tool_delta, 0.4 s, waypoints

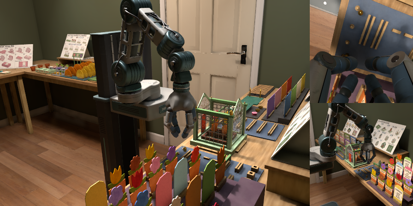R 80 421 886, -2 100 -2, 47 -1 -88, 24, tips 0 -21 158, 21 0 157, 0 21 157, -21 0 157. Base. Camera 552, -1 32 95, 100 4 0

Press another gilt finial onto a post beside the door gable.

R453490531500499498501t500500499i501500500m500500500r499500500 B500500500
